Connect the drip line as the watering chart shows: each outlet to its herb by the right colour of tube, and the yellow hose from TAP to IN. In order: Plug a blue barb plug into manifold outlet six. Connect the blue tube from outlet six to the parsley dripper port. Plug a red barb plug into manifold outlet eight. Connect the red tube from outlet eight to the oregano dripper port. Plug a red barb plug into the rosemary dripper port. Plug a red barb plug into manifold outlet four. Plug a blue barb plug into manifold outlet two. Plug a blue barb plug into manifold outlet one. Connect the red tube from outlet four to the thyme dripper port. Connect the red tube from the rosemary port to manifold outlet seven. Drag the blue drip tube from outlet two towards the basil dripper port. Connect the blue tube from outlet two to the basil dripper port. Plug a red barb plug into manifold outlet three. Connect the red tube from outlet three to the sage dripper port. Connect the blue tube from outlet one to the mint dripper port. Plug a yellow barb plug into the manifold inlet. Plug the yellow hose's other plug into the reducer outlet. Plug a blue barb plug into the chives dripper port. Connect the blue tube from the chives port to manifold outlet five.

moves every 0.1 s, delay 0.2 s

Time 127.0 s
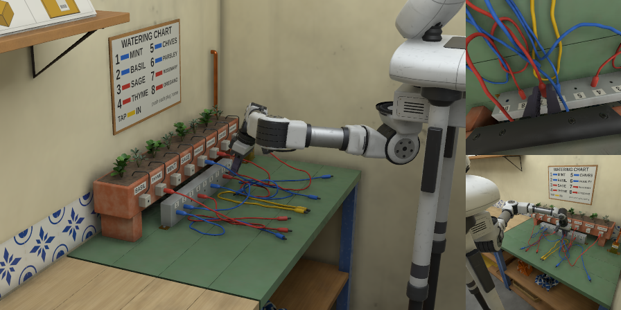C520 R502729815469594514459500409013e529662719

R496506501500500501500
R499501500
R500500500500500500500
hold
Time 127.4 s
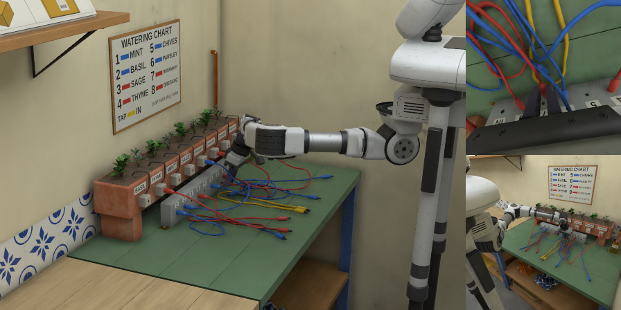C520 R499734817469594514458500409013e528664720

hold
hold
hold
hold
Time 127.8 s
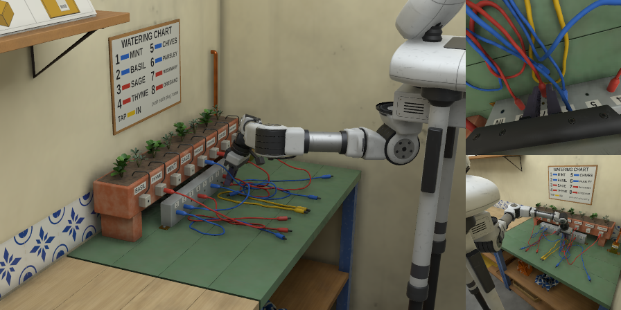C520 R499734817469594514458500409013e528664720

hold
hold
hold
hold
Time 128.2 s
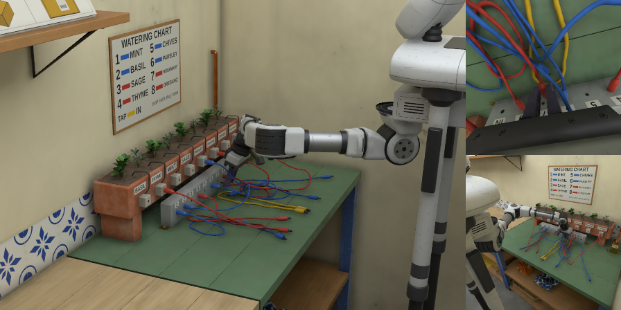C520 R499734817469594514458500409013e528664720

hold
hold
hold
hold
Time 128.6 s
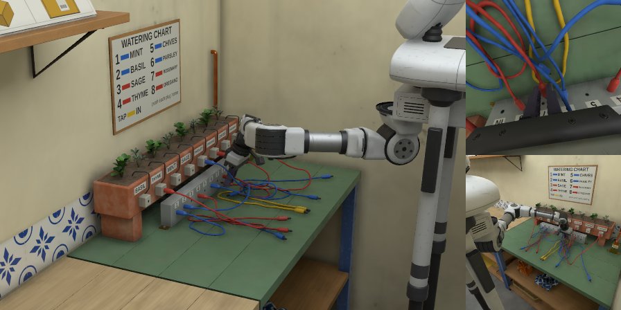C520 R499734817469594514458500409013e528664720

hold
hold
hold
hold
R496501507
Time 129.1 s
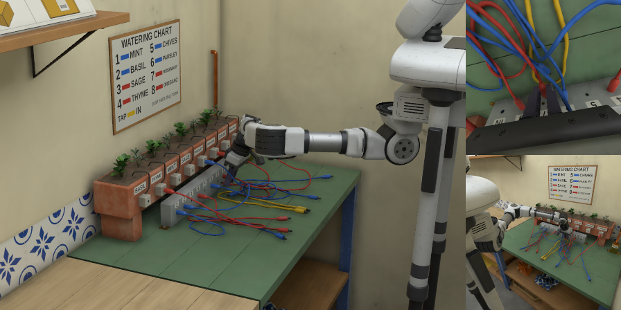C520 R499734817469594514458500409013e528664720

R493501513500501500500
R493501512
R494500506
R494499503
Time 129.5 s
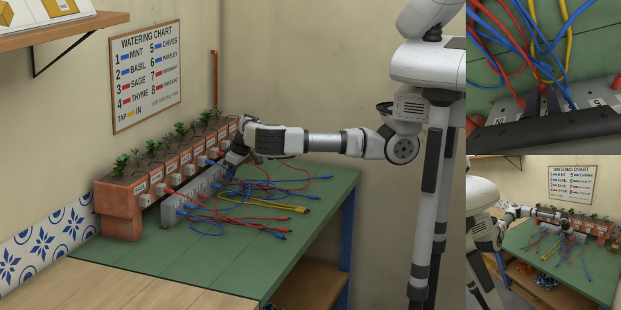C520 R497734820470594514457500410013e528665724

R493500503
R492500503
R490500504e500498505
R488500505
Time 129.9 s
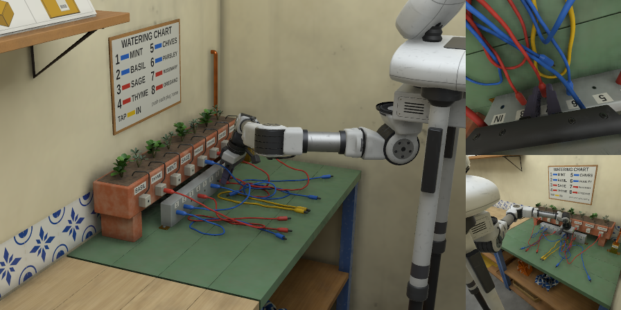C520 R495734822470594514457500410013e528666725

R488500505
R489501505
hold
hold
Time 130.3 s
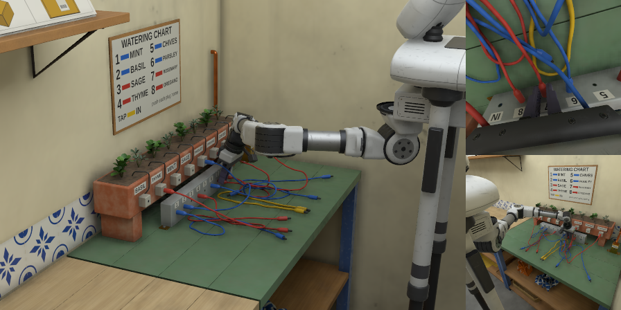C520 R493734823471595514457500410013e528665727

R497501501
R501501499
R502501499
hold
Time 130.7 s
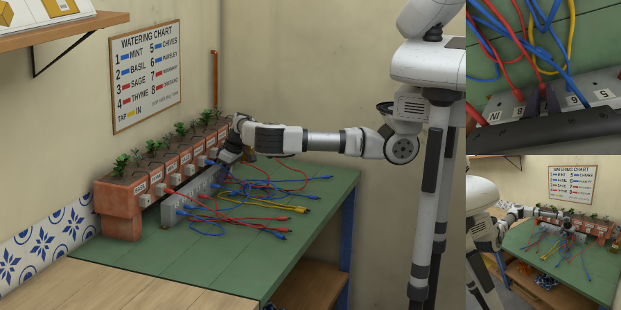C520 R493734823470594514457500410013e528665726

hold
R501500500500500500510
R501500500500500500508
hold
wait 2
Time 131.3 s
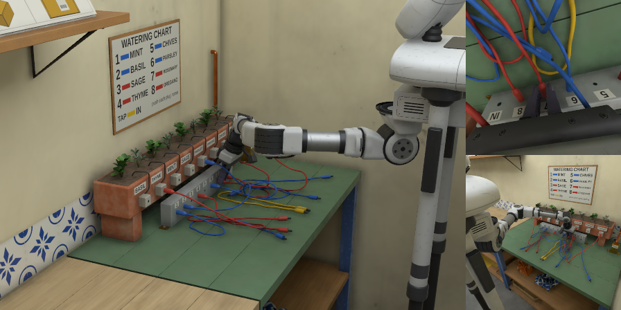C520 R493734823469594515457500409015e528666726

R500501500
hold
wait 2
R503489499
R507475498500502500500e501483494
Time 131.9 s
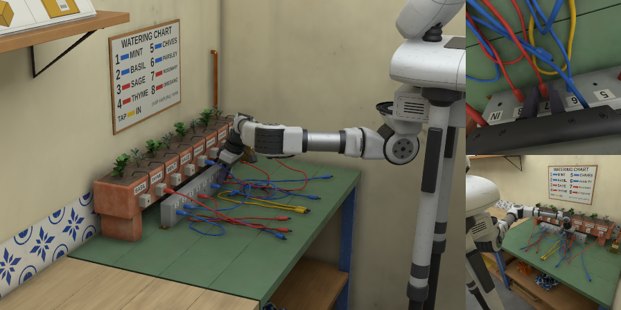C520 R493734823469594515457500410021e528665726

R512456496499509498500
R517444494498518496500
R523439493496527494500e504474486
R531440493495535493500e505474488
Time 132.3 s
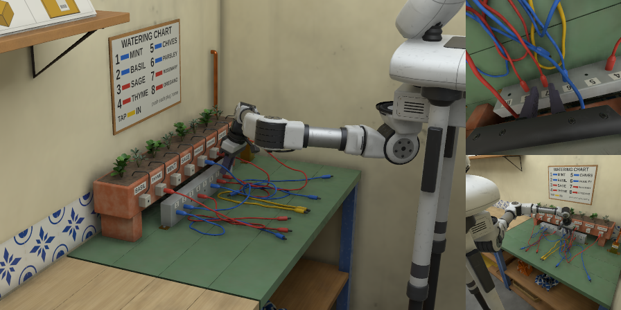C520 R498718821473595517446500416021e529657722

R542451492493539493500e505479489
R552467490492541494500e503489493
R557489490491542495500e501497496
R558509490491542496500e499505500
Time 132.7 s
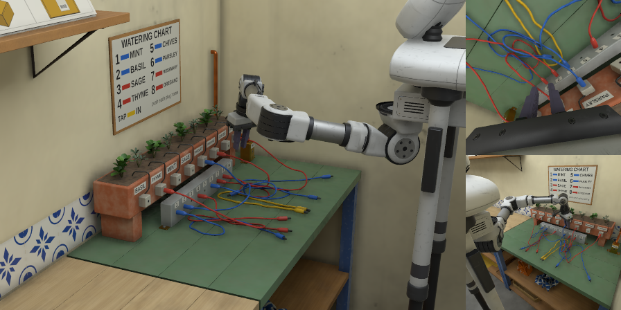C520 R514698817490598518411499454021e530649717

R551533491490541497500e497514505
R541550493490540498500e495523510
R529559495491535499500e495525513
R520556496494527500500
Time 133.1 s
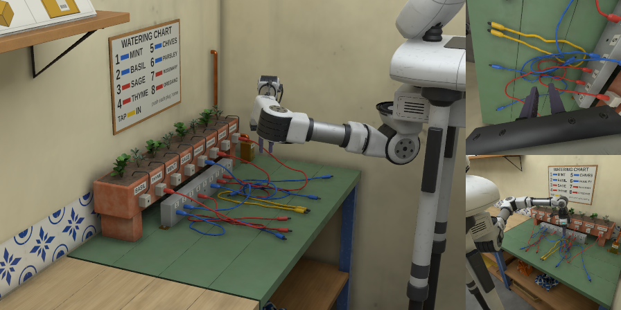C520 R535709813500600507401499510021e530654719

R512545497496517500500
R507531498498509500500
R502516499
hold
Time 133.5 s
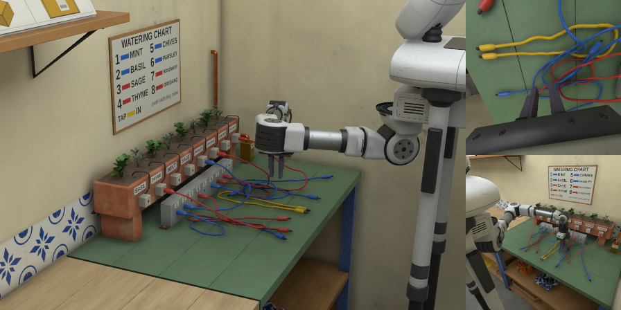C520 R540728811500600500407500538021e528663722

R500500500
hold
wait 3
R498509498500505500500
R497518496500509500500e500505497
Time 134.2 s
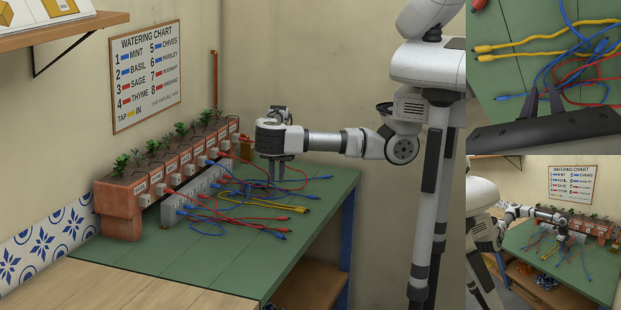C520 R541729811500600500408500538021e528664722

R497524496500510500500
R499523498500509500500
R500519499500506500500
R500515500
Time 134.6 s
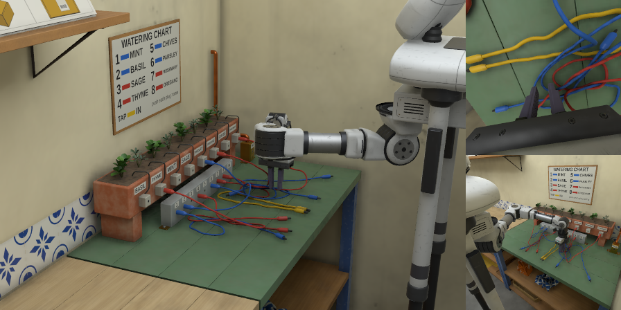C520 R540737810500600500413500550021e528667722

R500508500
hold
hold
R500500500500500500479
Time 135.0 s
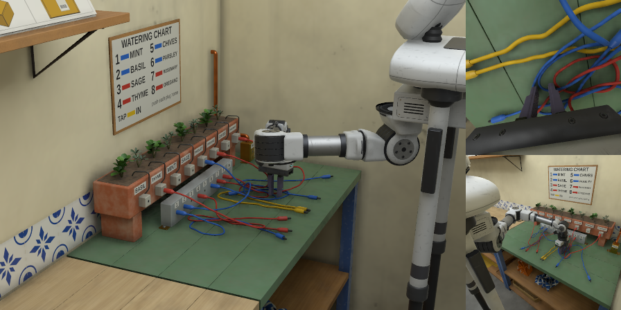C520 R540741810500600500414500551021e528669722

hold
hold
hold
hold
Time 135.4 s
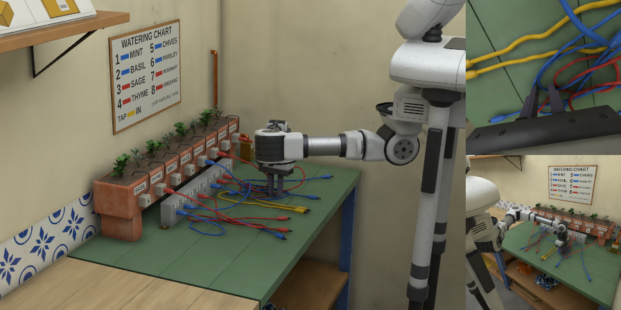C520 R540741810500600500414500551021e528669722

hold
hold
hold
R500494500500494500519
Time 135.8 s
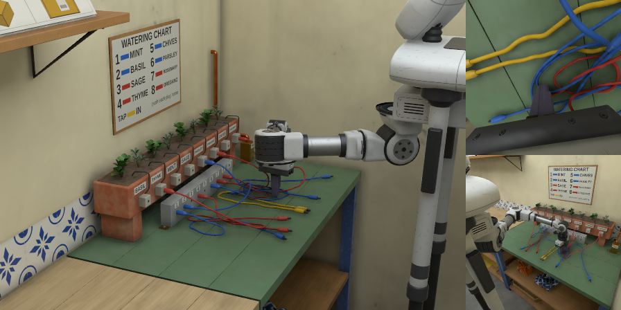C520 R540741810500600500414500551000e528669722

R500489500500486500500
R499487500500477500500
R499490500500471500500e500495499
R499492501500467501500e500493499
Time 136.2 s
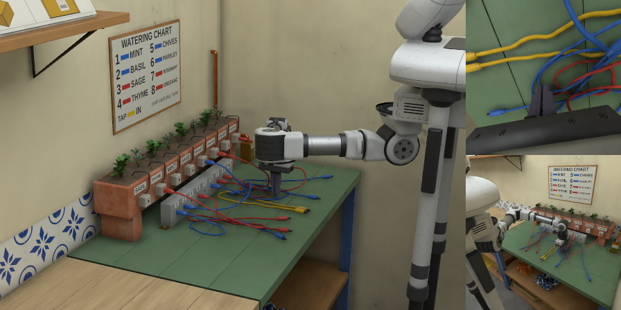C520 R540738810500600500406500535016e528668721

R500492501500467501500e500494500
R500493501500473500500e500496499
R500494501500480500500
R500496500500488500500
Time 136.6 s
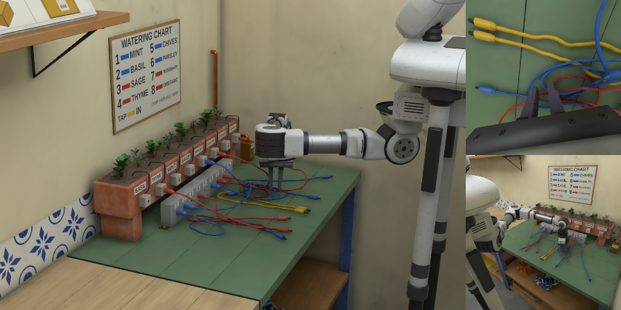C520 R540735810500600500400500492019e528666721

hold
hold
hold
hold
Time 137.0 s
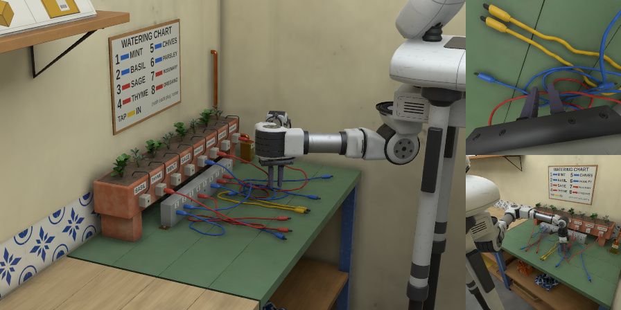C520 R540734810500600500402500481019e528666721

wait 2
R498506498500503500500
R497512497500506500500
R498517497500507500500
R500517499500506500500
R500515500500504500500
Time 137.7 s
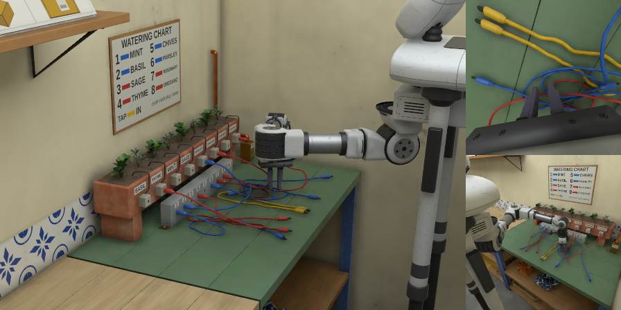C520 R539737810500600500401500487019e528668720

R500512500
R500507500
hold
hold
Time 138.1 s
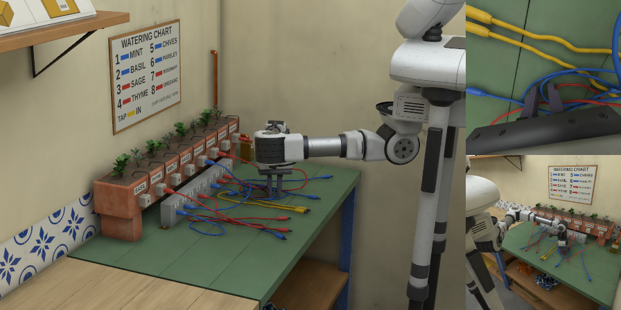C520 R539742810500600500400500491019e528671721

R500502500500500500481
hold
hold
hold
hold
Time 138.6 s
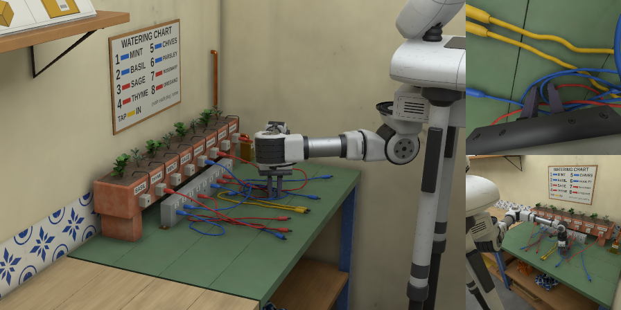C520 R539742810500600501400500491019e528671721

hold
hold
hold
R500488501
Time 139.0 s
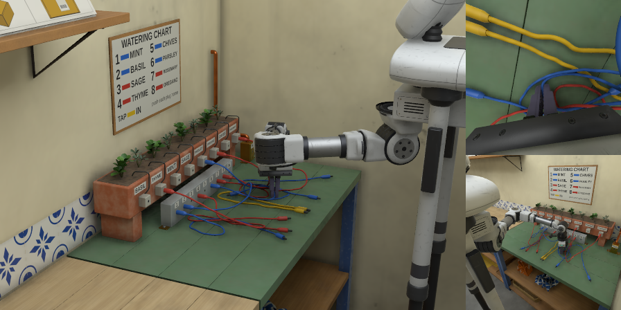C520 R539743810500600500400500491004e528671721

R500475503e499486502
R500461506
R500454508e500476505
R500449508e501473507
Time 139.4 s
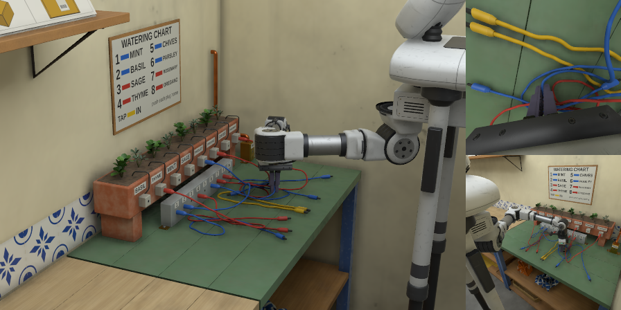C520 R539734811500600500400500491004e528666721

R500448507e502472508
R501448507e502476506
R501449507e503476508
R501449507e504475508
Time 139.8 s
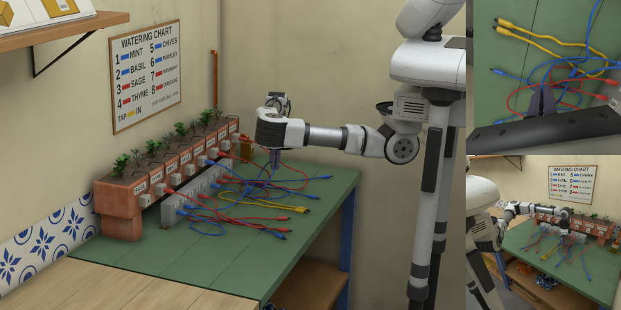C520 R539712814500600500400500491004e529655724

R501449505500501500500e505475508
R501448500e506475503
R501450493500501500500e506477497
R500456481500502500500e506481485
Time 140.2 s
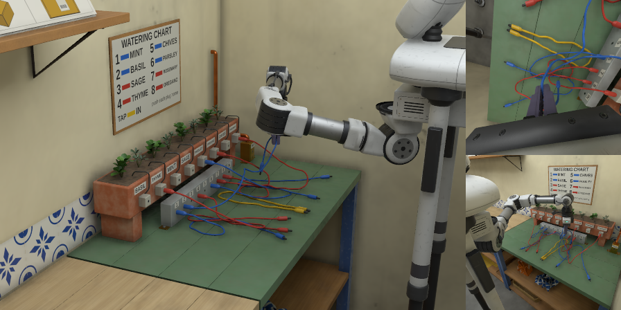C520 R540691815500600500400500492004e531645726

R499464468500502499500e506486473
R498477457500502499500e507493462
R498487451499502499500e508499455
R496495449499502500500
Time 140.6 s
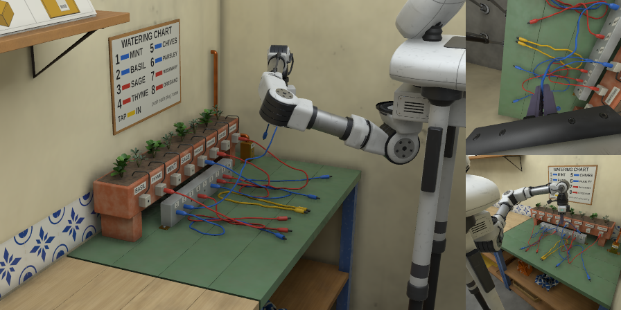C520 R539676803500600501400500495004e533639715

R494498449500502500500e515499450
R492500449500502499500e521494448
R491500448500502499500e522499451
R490500448e525499453
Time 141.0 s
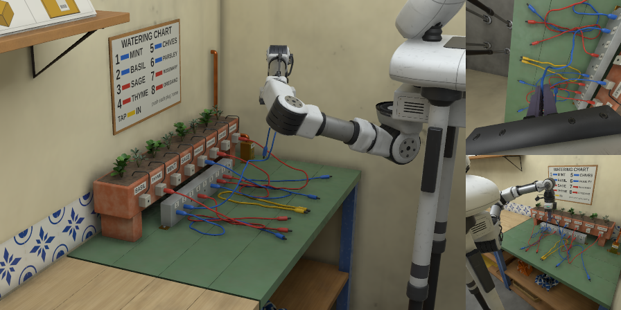C520 R536675782500600501400500498004e539639695

R488501450499502500500e528496456
R488501452e526500462
R489501456500501500500e523507467
R490501466500501500500e521501474
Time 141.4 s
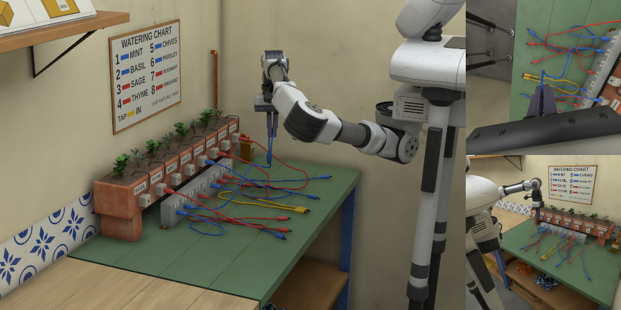C520 R531675762500600500400500500004e549639676

R493501476e519491483
R496500488e512490492
Re505496497
hold
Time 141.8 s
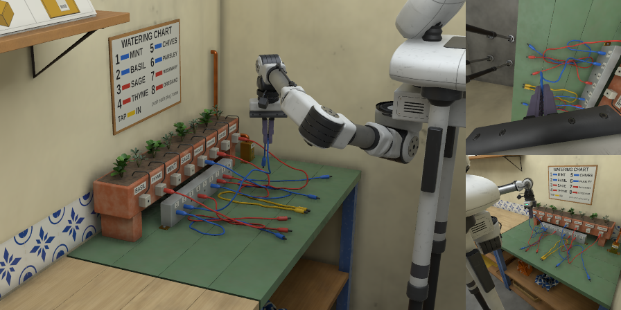C520 R528675751500600500400500501004e556638668

R500500500
hold
hold
hold
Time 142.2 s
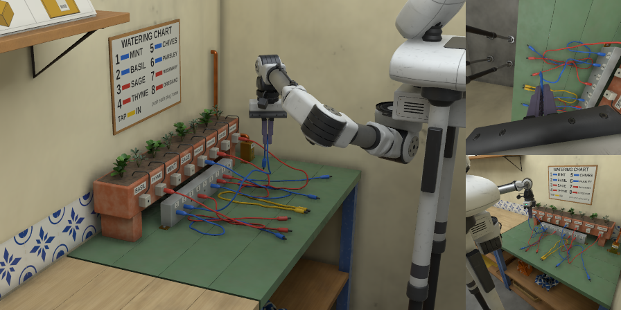C520 R528675751500600500400500501004e556637668

hold
hold
hold
R494500491500498500500
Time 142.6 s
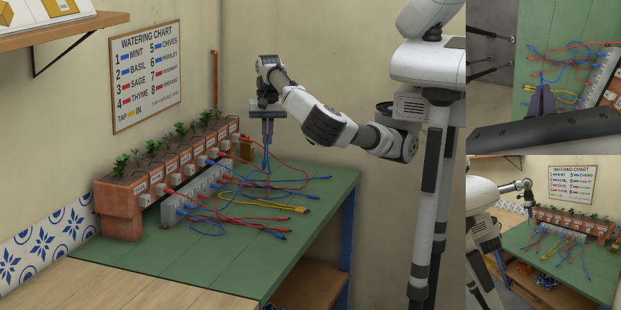C520 R528675751500600500400500501004e556637668

R488501480500495500500
R481502469500490499500e514504485
R476503463500487500500e516503484
R473504461500484500500e515504485
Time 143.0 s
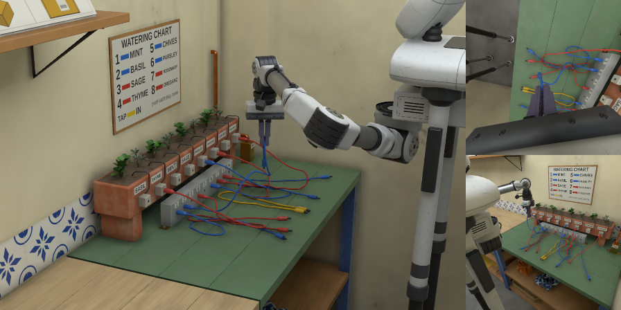C520 R523676744500600500400500494004e559639664

R472505461500482500500e513505487
R471507462499480500500e510503491
R470509463499479501500e508503493
R469511465499478501500e504503496
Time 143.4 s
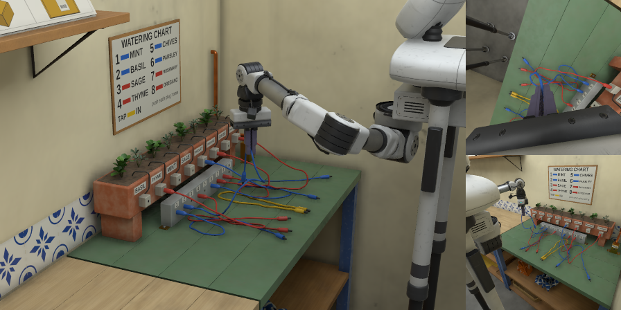C520 R511678728501600501405501469004e564641659

R467513468499478501500e500503499
R465517473499478501500e495505502
R464521479500478501500e489509505
R464527486500478500500e485511508
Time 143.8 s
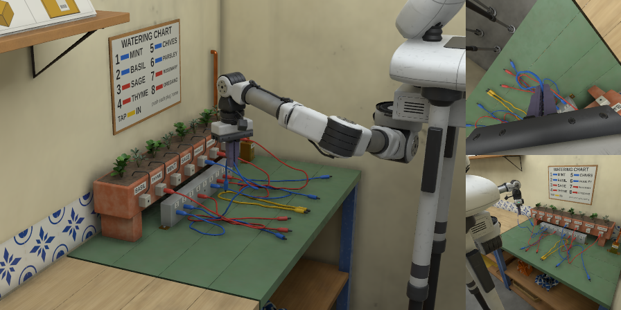C520 R497683715500600500419500441004e564642658

R466532492499479501500e483513510
R474538494499481501500e486516507
R483542493499482501500e492518502
R496544491500484501500e501519494
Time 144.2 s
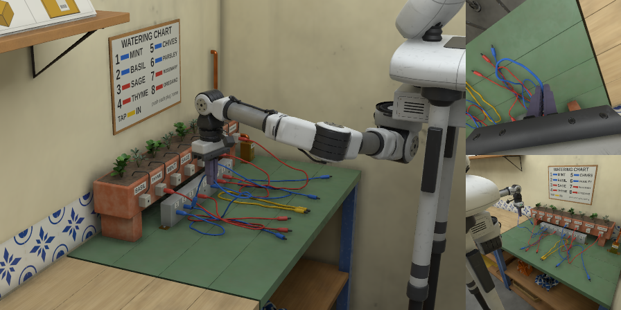C520 R484696711501600500440500420004e558648662

R508544489500487501500e508521488
R519541488500492500500e516519483
R525539487500495500500e521517481
R528537488e523517481
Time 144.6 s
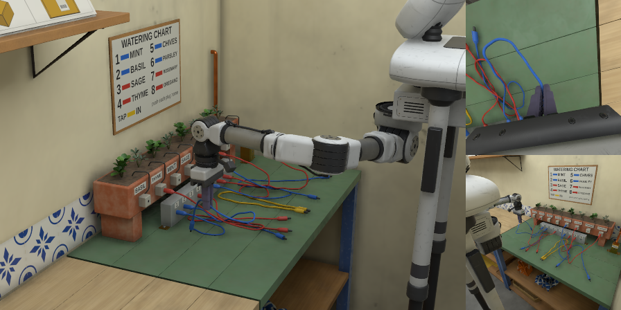C520 R484712707500600500456500410004e559654659

R530536488e524517482
R530535487e525516483
R529534487e526514484
R527530489e523514487
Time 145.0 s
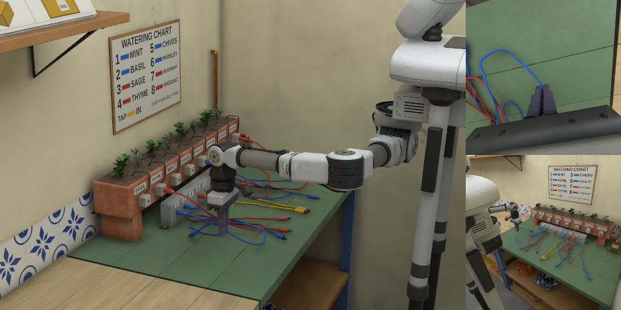C520 R497729701500600500458500409004e571663649

R524525490e520512489
R518519493e514508493
R513513494500500499517e511504495
R507507497
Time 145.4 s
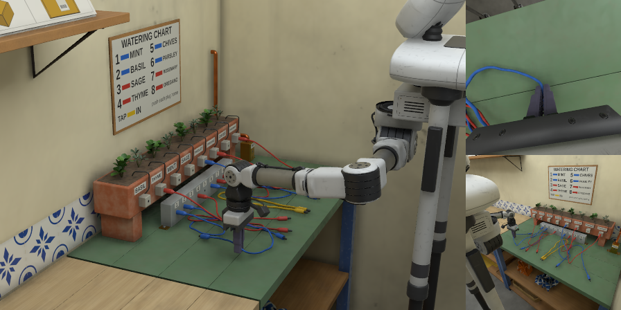C520 R506740696500600500458500409004e579668645

hold
hold
hold
hold
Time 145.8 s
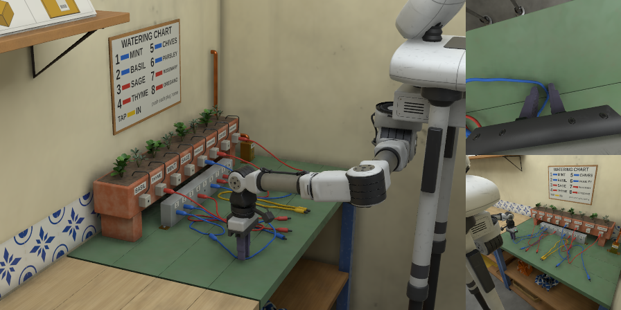C520 R508742696501600500458500409021e580668644

hold
hold
hold
hold
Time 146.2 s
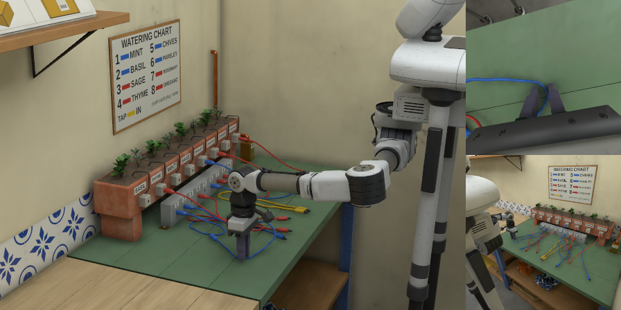C520 R508742696501600500458500409021e580668644

R498490503501503502500
R494479508502507504500
R486468519504515507500
R478465530507522510500
R470474542510527512500e486504506
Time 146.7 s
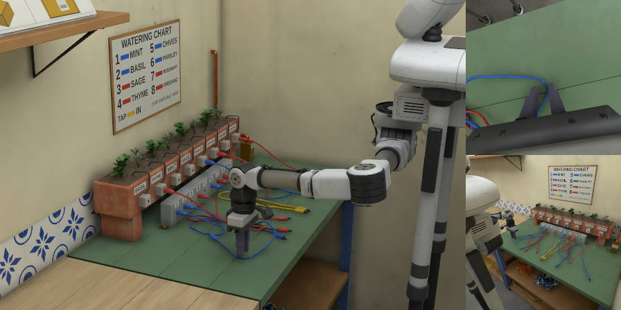C520 R506736698497600502452500412021e580666644

R466487549512529512500e478514511
R466501549511527511500e474520514
R470511543510521508500e474524516
R478515532507513505500
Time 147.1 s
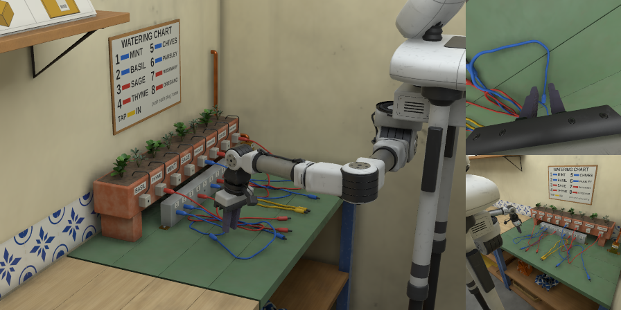C520 R495727716485597520422501437021e572670648

R486513520503506503500
R494510509501502501500
hold
R500501500
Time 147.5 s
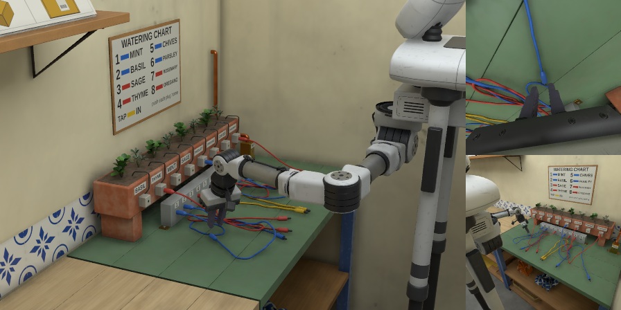C520 R487731727484594530413500451021e567676652

hold
hold
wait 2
R500507499
R499514499501500501500
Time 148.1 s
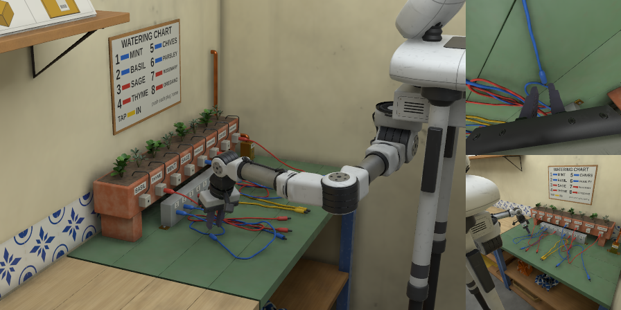C520 R487732728483594530413500451021e566677653

R499518499
R499517499
R500514500
R500511500
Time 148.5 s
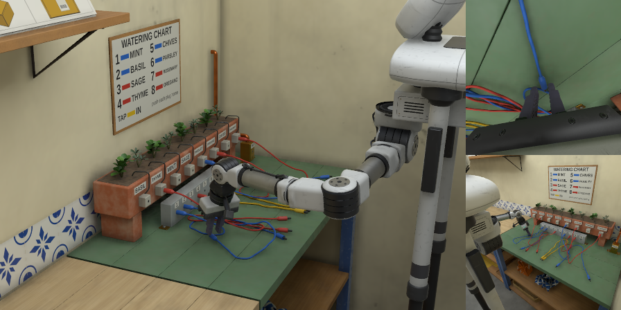C520 R486739727483594531413500451021e567681653

hold
R500502500
hold
R500500500500500500479
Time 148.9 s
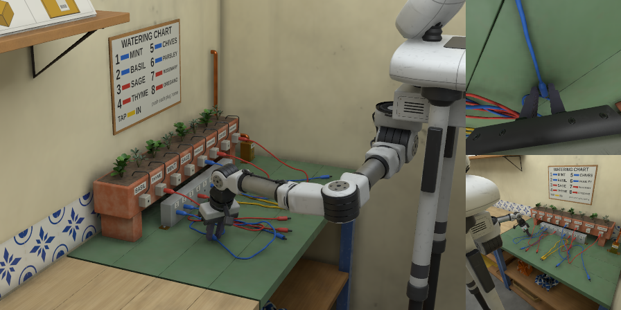C520 R486742727483594531413500451021e567683653

hold
hold
hold
hold
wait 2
